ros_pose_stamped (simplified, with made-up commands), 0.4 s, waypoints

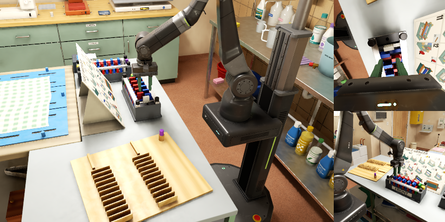R 456 -172 976, 0 -1 -100, 100 -9 0, 36. Base. Camera 730 931 1630, -27 -78 -57, -95 31 3
pose: {position: {x: 0.4563, y: -0.1717, z: 0.9757}, orientation: {x: 0.739, y: 0.674, z: -0.001, w: 0.003}}
gripper: {position: 0.0357}
base: {forward: 0.0000, left: 0.0000, turn_left: 0.000}

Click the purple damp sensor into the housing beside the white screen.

pose: {position: {x: 0.4498, y: -0.0153, z: 0.9728}, orientation: {x: 0.719, y: 0.695, z: 0.001, w: -0.002}}
base: {forward: 0.0001, left: -0.0001, turn_left: 0.000}
